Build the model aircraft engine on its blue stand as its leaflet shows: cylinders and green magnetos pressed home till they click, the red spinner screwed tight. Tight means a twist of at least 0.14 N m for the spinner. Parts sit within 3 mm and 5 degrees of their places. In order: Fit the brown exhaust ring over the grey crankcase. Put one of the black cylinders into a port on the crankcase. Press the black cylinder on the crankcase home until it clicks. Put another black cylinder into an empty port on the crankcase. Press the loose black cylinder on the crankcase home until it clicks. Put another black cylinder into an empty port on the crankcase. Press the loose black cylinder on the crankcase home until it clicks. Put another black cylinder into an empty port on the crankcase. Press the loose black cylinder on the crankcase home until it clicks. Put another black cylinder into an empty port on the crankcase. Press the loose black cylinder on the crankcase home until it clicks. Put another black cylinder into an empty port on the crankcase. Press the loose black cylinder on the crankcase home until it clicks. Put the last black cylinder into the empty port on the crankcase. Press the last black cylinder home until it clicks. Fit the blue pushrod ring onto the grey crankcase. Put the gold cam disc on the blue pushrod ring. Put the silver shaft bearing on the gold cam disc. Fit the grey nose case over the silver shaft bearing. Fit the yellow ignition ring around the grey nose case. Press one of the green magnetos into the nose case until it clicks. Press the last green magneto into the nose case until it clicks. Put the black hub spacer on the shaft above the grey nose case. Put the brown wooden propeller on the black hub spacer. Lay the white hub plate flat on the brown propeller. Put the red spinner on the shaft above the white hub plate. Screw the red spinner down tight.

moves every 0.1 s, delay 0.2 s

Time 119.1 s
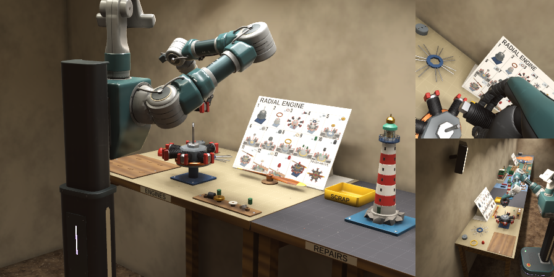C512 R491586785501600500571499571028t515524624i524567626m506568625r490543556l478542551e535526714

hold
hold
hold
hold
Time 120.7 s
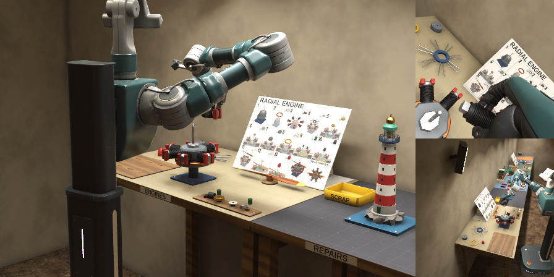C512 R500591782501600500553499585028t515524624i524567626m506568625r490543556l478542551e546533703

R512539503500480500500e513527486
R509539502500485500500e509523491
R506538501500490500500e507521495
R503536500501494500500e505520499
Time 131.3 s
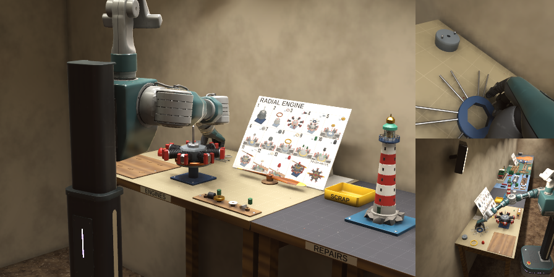C512 R498649859486599510560500580059t515496625i515597626m506544574r490540566l479539559e503585753

hold
Rt500502500i500497500
Rt500504500i500495500
Rt500504500
Rt500504500i500496500
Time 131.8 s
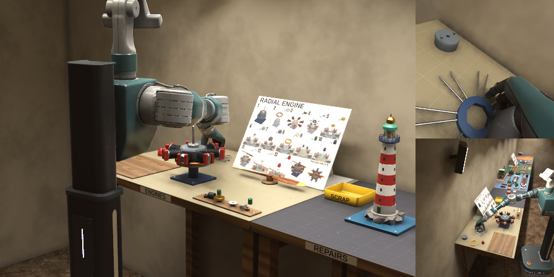C512 R498649859486599510560500580058t515497625i515596626m506544574r490540566l479539559e503585753

Rt500504500i500496500
Ri500496500
Rt500503500i500496500
Rt500503500i500496500
Rt500504500i500496500
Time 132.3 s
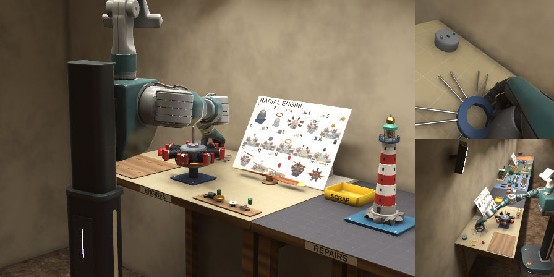C512 R498649859486599510560500580048t515503625i515589626m506544574r490540566l479539559e503585753

Rt500503500
Rt500511500i500489500m500500497r500500498l500500498
Rt501519499i501481499r500500497
R499497498t501520499i502480498m500500497r500500497l500500497
R499491498t501521499i502479498m500500497r500500497
R499481498m500500497r500500497l501501498
R499467498m500500497r500500497l501501498
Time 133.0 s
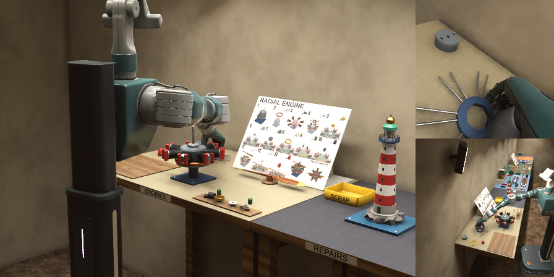C512 R498649859486599510560500580044t515506625i515585625m506544571r490540563l479540556e504584753

R498455496m500500497r500500497l500501498
R498445491500501500500
R497441484500502500500m500500497r500501497l500500498
R496441477500503500500
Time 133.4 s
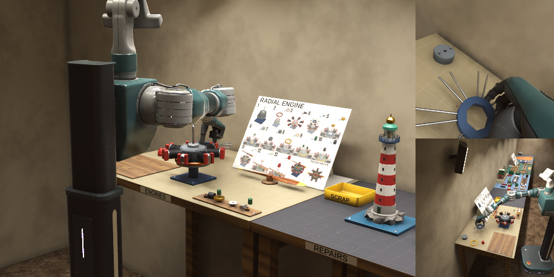C512 R498637859486598510560500580044t515506625i515585625m506544567r490540560l479541554e508577752

R494445469500504500500m500501497l500501498
R492450461499506500500
R492456455499507500500r499501499
R490463450499507500500
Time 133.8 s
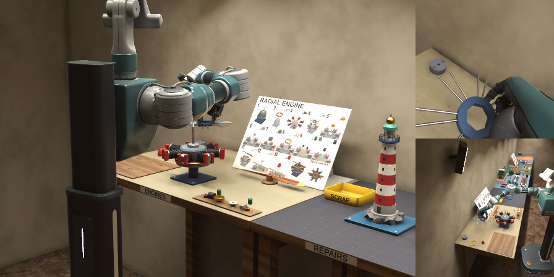C512 R496609848487598512564499577044t515506625i515585625m506544563r490541557l478541552e519562747

R489468446499507500500e523482476
R489472443499508500500r500502499e521484476
R489475442499508500500
R488477442499508500500
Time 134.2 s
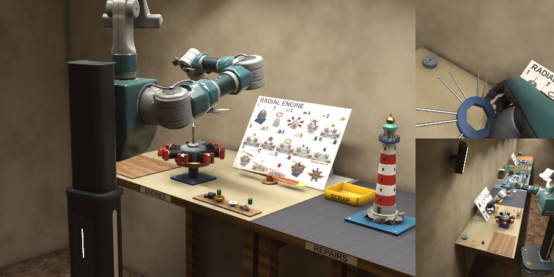C512 R493595829488598513571499570044t515506625i515585625m506545563r490542556l478542551e530551737

R488479442499508501500
R489484443499508501500
R490494447499508500500
R491513460499506500500e505497491
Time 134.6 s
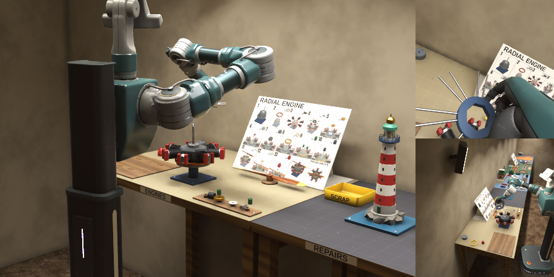C512 R489584801489598515580500560044t515506625i515585625m506545563r490543556l478542551e537544727

R493531474499504500500e503498495
R496540487e502505500
R498541495
R498541498
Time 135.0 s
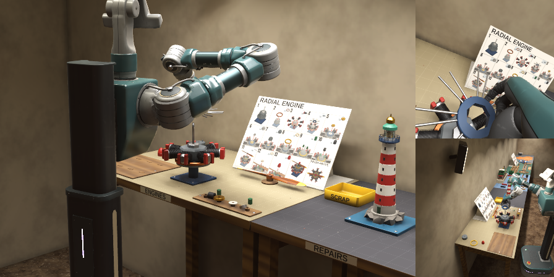C512 R487590787491598515584500554044t515506625i515585625m506545563r490543556l478542551e540541722

R498538499
R498531499
R498523500
R499512500t502521498
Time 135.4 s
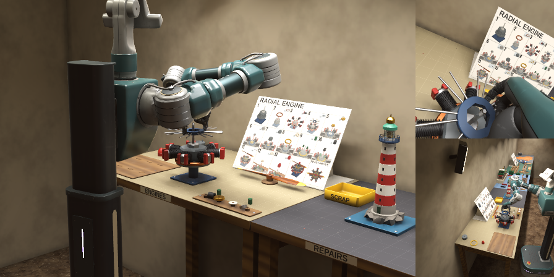C512 R486607785490598515584500554044t515506625i515585625m506545563r490543556l478542551e541548724

hold
hold
hold
hold
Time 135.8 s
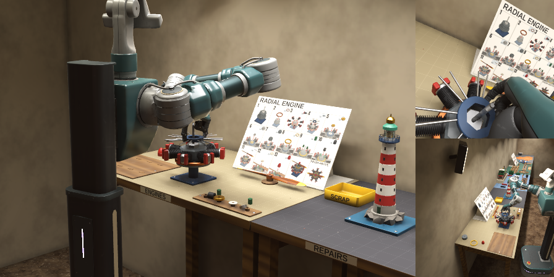C512 R486614785490598515584500554044t516506624i515585625m506545563r490543556l478542551e541552725

hold
hold
R498499500
hold
R498500500
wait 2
R498502499
R498506498
R498509498500499501500
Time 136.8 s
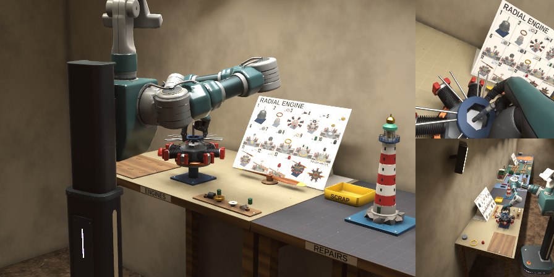C512 R486614786490598515584500554044t516506624i515585625m506545563r490543556l478542551e541552726

R498510499
R499509500
R499508500
R498506499
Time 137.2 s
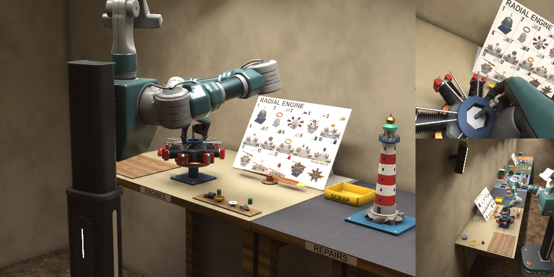C512 R486617785489598515584501554044t516506624i515585625m506545563r490543556l478542551e541554726

R498503499
hold
hold
Rt501515500i501485499
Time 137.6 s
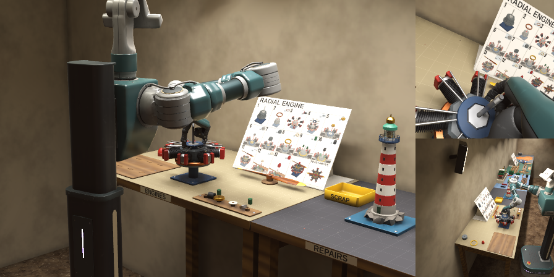C512 R486620785489598515584501554044t516506624i515585625m506545563r490543556l478542551e541555726

R499499500t500504500i500496500
R499498500t500499500i500501500
R499497500t500499500i500501500
R499490499t500499500i500502500
R499481499t500498500i500502500
R498467500t500494500i500507500m500499502r500499502l500499501
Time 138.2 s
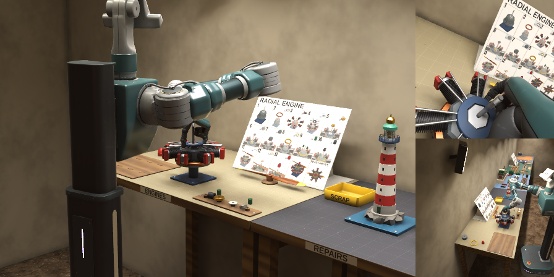C512 R486619785489598515584501554047t516504624i515587625m506545563r490543556l478542551e541555726

R498456500500501500500t500494500i500508500m500499506r500498504l501498503
R499449497500503500500m500498507r500497505l501497504
R501451493500507499500m500499507r500499506l501499505e495469491
R503471484499518499500m500500505e487463495
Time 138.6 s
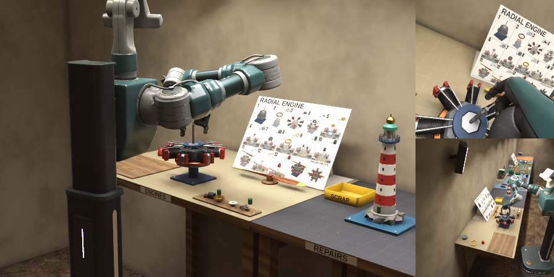C512 R486606785489598515584501554055t516499624i515594626m506544565r490542558l478541552e541548724

R505495476498528499500r500501503l500500503e480461499
R506510472497533498500m500501502r500500502e478463501
R507515470497534498500r500500502l500500502e475465502
R508517470498535499500e475470502
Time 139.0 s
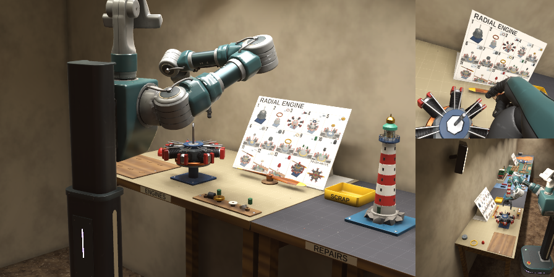C512 R487594780493598516593501538057t516497624i515596625m506543573r490541563l479539557e536533721

R508518470498535499500r500499501e484485504
R508518470497534500500e494500506
R508518471497534500500
R508518471497534500500
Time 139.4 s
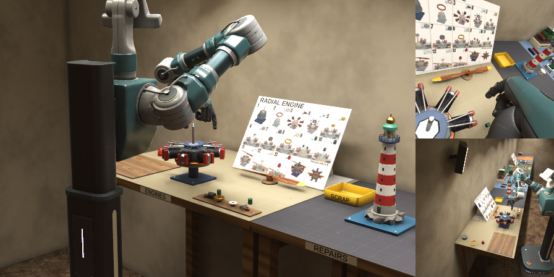C512 R492601766503599514598500481058t516497624i515596625m506544574r490541566l478539560e527522722

R507517471497534501500
R507517471497534501500
R508517470498534501500e516511490
R508518471498534502500e520513485
